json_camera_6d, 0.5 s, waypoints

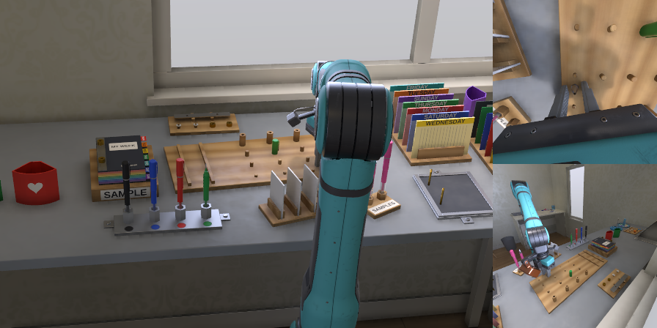R 183 2 1959, -3 85 52, -46 -47 75, 25. Camera 1047, 3 -85 -52
{"arm": {"position": [0.183, 0.002, 1.959], "rotation": [-0.885, 0.216, -0.412, -0.464, -0.475, 0.748], "gripper": 0.025}}

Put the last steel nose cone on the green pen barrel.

{"arm": {"position": [0.182, -0.007, 1.951], "rotation": [-0.881, 0.219, -0.419, -0.472, -0.471, 0.745], "gripper": 0.000}}
